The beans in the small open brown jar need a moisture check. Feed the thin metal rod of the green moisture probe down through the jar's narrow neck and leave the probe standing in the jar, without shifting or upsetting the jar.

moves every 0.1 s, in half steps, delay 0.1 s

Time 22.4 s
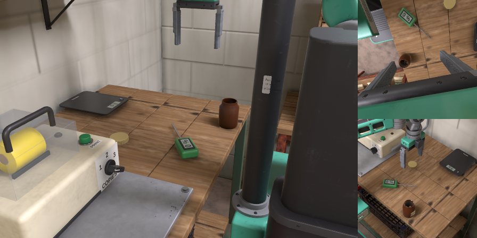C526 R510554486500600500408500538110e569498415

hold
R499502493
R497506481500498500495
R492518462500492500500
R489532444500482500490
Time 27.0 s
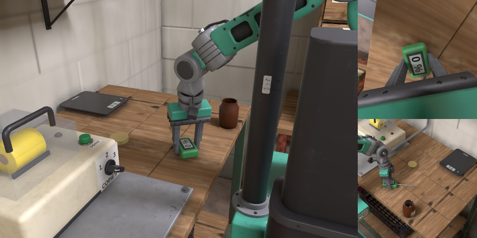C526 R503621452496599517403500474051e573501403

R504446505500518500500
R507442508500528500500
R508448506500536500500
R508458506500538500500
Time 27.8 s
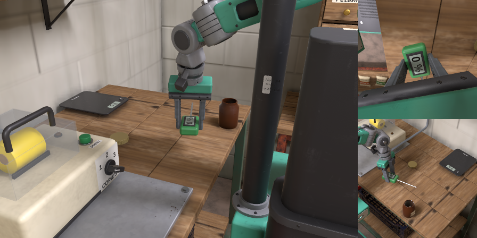C526 R505603455503599517402500517051e577499401

R511466509502538499500
R511466509500538500500
R512468511500538500500
R512468511498538501500
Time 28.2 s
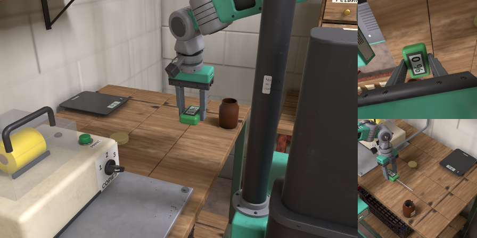C526 R507597456507599516409500541051e577498401

R512468511496538501500
R512470511493538504500
R512470511492538507500
R511470509492536509500
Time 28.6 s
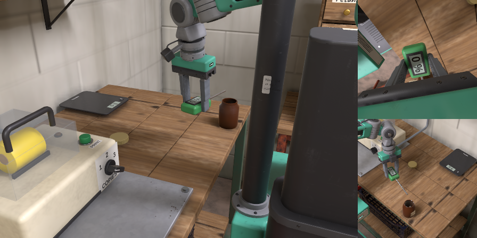C526 R510590459509599509426500567051e578498402

R511472509489536512500
R509474511489534515500
R509474511490534516500
R509476511490534516500
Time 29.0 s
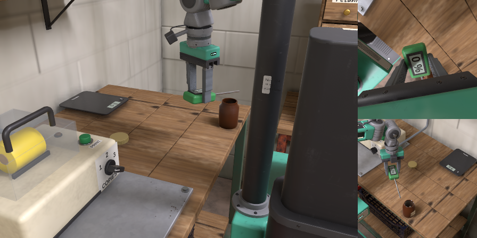C526 R512584461501600501445500584051e581498400

R509476511489532518500
R508476512490532519500
R507476515493534519500
R507476515494534518500
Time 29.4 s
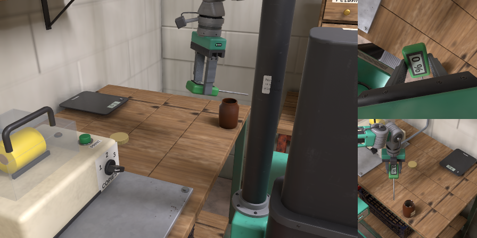C526 R514579464488599496467500594051e583497398

R507476515496534520500
R509476516496534520500
R512478516497534518500
R510478518498534520500
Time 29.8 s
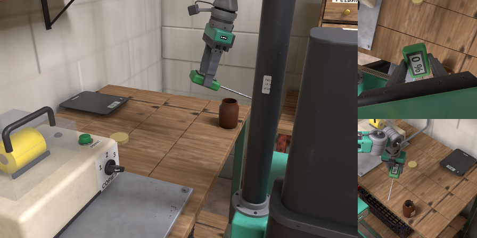C526 R515574467473596498492500600051e585497395

R510478518501534520500
R510478521503534519500
R510480521503534519500
R510480521503534519500
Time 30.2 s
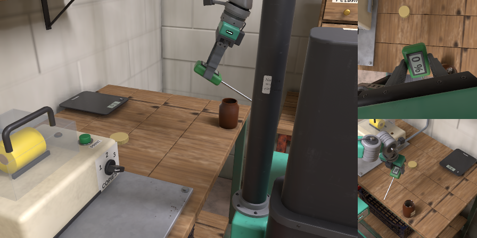C526 R517570471460592507516500599051e587497388

R513478521506534519500
R514478522508532519500
R515478524510532521500
R517476525511528522500
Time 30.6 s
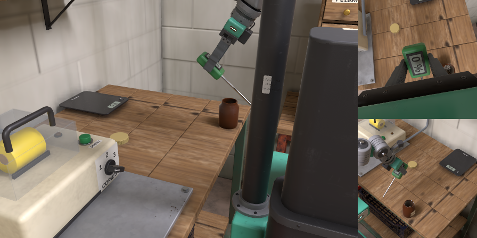C526 R520565475451584521539500592051e589499378

R519474528514524525500
R520474533516516528500
R521472534519508531500
R523474536520502533500
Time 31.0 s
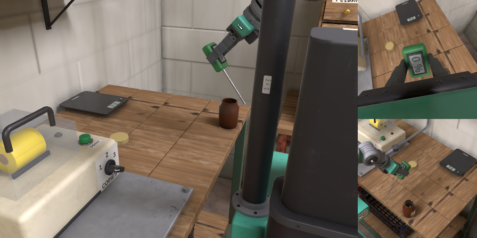C526 R524560482440571537553500585051e585501371

R523476536520500533500
R523480533520500533500
R522482531520500533500
R522488531520500533500
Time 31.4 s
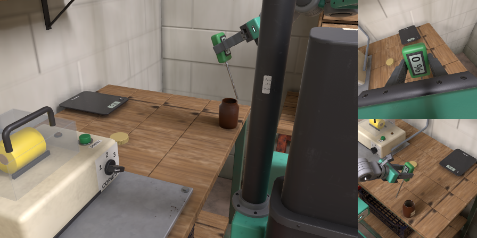C526 R529555489426549547553500585051e578501376

R526490533520500530500
R527496532515500524500
R523504527509500513500
R517506520
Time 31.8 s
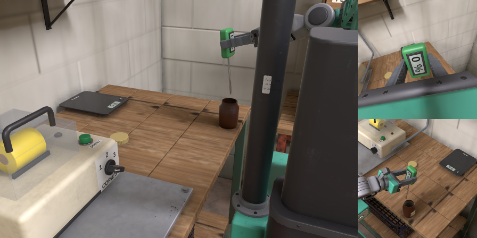C526 R534554495419528551553500585051e580499389

R507504508501500502500
hold
R500500500
hold
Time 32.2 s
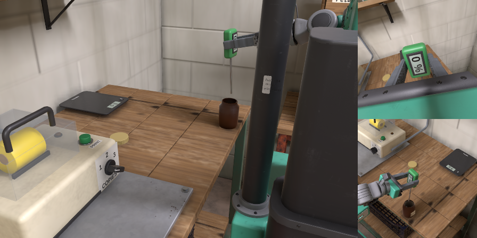C526 R535554497419527552553500585051e580499390

R500500500
R500510500
R498522501
R497542503
R494560502498500501500
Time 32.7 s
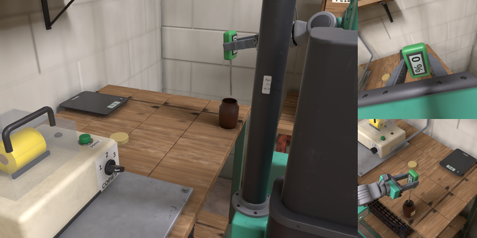C526 R535557497419526552553500584051e581499393

R493570504
R493572504
R494564502
R497554503
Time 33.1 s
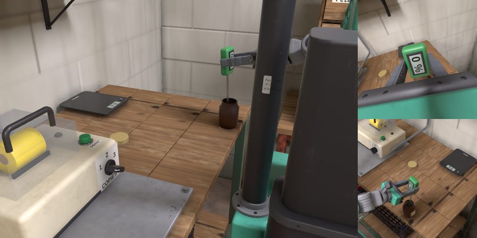C526 R534572498418526551553501585051e585501402

R497542503
R497534503
R496526501
R497520500
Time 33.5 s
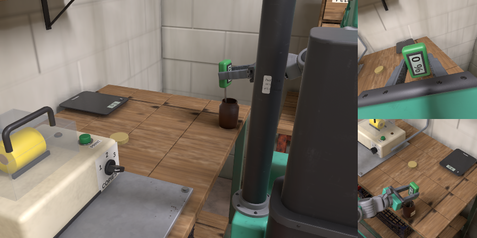C526 R533580499418526551553501585051e587502408

R498512501
R500508500
hold
hold
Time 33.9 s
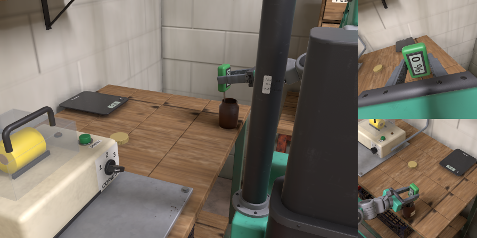C526 R533582499418526552553500585051e588503409

hold
hold
hold
hold
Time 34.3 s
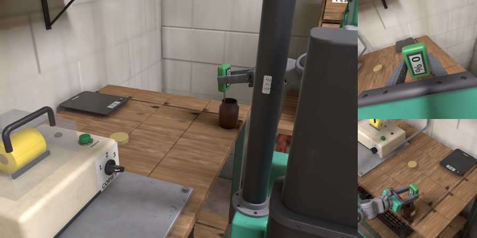C526 R533582499418526552553500585051e588503409

hold
R500500500500500500500
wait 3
R500500500500500500515
hold
hold
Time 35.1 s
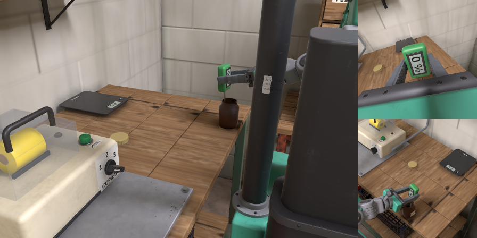C526 R533582499418526552553500585053e588503409

hold
hold
hold
R503498500500500500522
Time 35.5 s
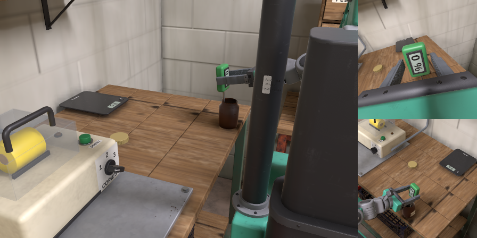C526 R533582499418526552553500585066e588503409

R509492495
R516478488
R524454485
R527432485
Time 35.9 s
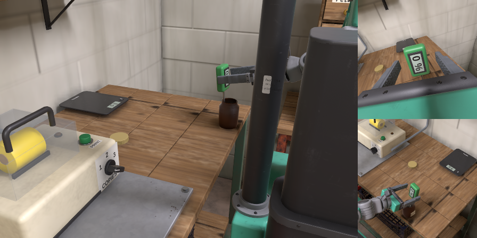C526 R536577497418526552554500584088e587501405

R522424486
R516430488
R509448492
R506468498
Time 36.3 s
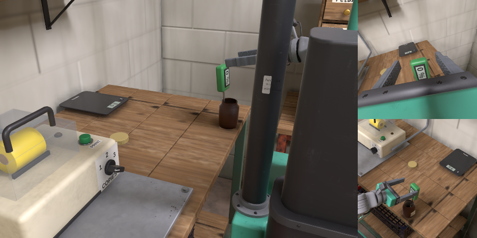C526 R540564494419526552554500584088e582499395

hold
hold
R500500500
hold
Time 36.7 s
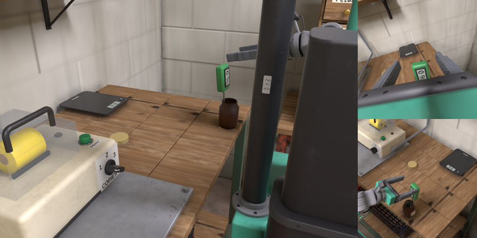C526 R540562494418526552553500585088e581499394

hold
hold
hold
hold
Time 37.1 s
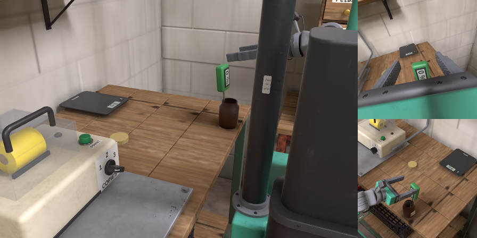C526 R540562494418526552553500585088e581499394

hold
hold
hold
hold
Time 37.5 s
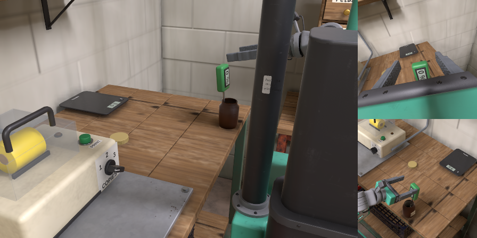C526 R540562494418526552553500585088e581499394

done
